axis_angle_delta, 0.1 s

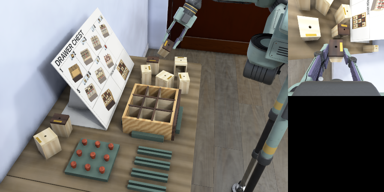R 624 -52 112, 29 51 -81, 85 24 46, 39. Base. Camera 211 954 720, 36 -67 -65, -88 -48 0

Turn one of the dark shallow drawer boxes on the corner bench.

position: 0.7 0.2 -0.2; rotation: 0.57 0.39 -0.72 25.2; gripper: 3.0
base: 0.0 0.0 0.0
